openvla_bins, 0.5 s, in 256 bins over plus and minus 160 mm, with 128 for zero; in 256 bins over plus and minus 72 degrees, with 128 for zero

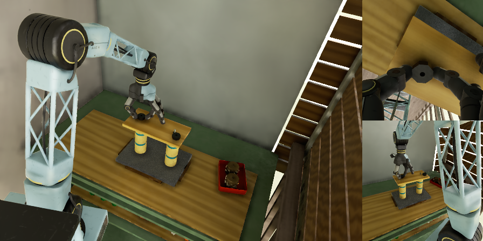R -180 -24 1255, -12 76 63, 99 6 12, 29, tips 0 -28 175, 30 94 176, 0 25 178, -30 97 176. Camera 1062, 12 -76 -64

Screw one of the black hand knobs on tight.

128 128 128 118 191 180 24 128 128 128 128 128 128 128 128 128 128 128 128
